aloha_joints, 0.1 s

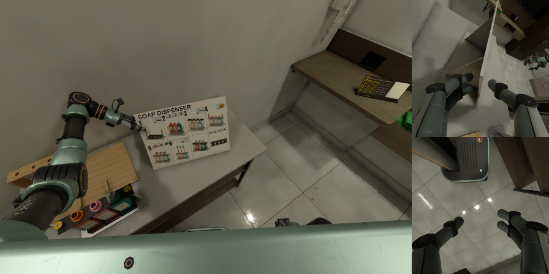R joints -58 31 134 17 -72 22, 130 -303 853, 0 0 -100, 100 0 0, 60, tips 0 -39 145, 12 38 146, -12 38 146. L joints 38 23 52 70 -104 32, 577 263 1010, -3 -79 -61, -79 -36 50, 26, tips 0 22 145, 12 -21 147, -12 -21 147. Torso joints 830. Base. Camera 123 -3 1580, 56 -3 -83, -5 -100 0
[0.669, 0.403, 0.912, 1.218, -1.818, 0.555, 0.20, 0.000, 0.022, 0.145, 0.012, -0.021, 0.147, -0.012, -0.021, 0.147, -1.012, 0.547, 2.334, 0.289, -1.265, 0.388, 0.47, 0.000, -0.039, 0.145, 0.012, 0.038, 0.146, -0.012, 0.038, 0.146, 0.830, 0.000, 0.000, 0.000]

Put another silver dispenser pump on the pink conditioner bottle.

[0.669, 0.404, 0.912, 1.217, -1.818, 0.555, 0.14, 0.000, 0.018, 0.145, 0.012, -0.016, 0.147, -0.012, -0.016, 0.147, -1.012, 0.548, 2.334, 0.289, -1.264, 0.388, 0.48, 0.000, -0.039, 0.145, 0.012, 0.039, 0.147, -0.012, 0.039, 0.147, 0.830, 0.000, 0.000, 0.000]
